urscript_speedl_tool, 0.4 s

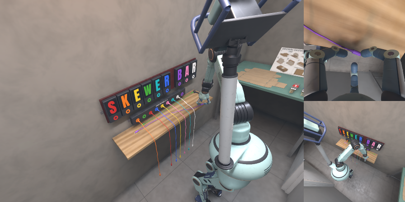R 398 836 1114, -2 98 22, 90 -8 42, 35, tips 0 -26 132, 22 13 133, -22 12 132. Base. Camera 1661, -6 56 83, 99 10 0

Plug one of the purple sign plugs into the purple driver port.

speedl(in_tool([-0.003, -0.009, -0.004, -0.22, 0.21, 0.63]), a=5)
rq_move(192)
set_thumb([0.000, 0.000, 0.000])
set_index([0.000, 0.000, 0.000])
set_middle([0.000, 0.000, 0.000])
set_base([0.000, 0.000, 0.000])
